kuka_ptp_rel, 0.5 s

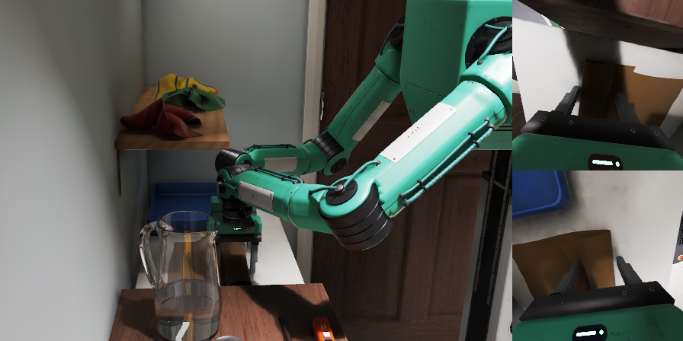R joints 28 17 -43 89 31 -99 -49, 552 -124 22, 0 0 -100, -100 0 0, 72. L joints 51 15 -79 81 52 -83 -25, 555 9 22, 1 0 -100, 100 1 1, 70. Torso joints 727. Base. Camera 639 1175 618, -10 -95 -30, -99 10 2

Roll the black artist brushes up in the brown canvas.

R: PTP_REL {A1 -0.10, A2 -0.04, A3 -0.09, A4 -0.41, A5 -0.08, A6 0.44, A7 -0.12}
L: PTP_REL {A1 -0.21, A2 -0.20, A3 -0.11, A4 -0.52, A5 -0.16, A6 0.35, A7 -0.18}
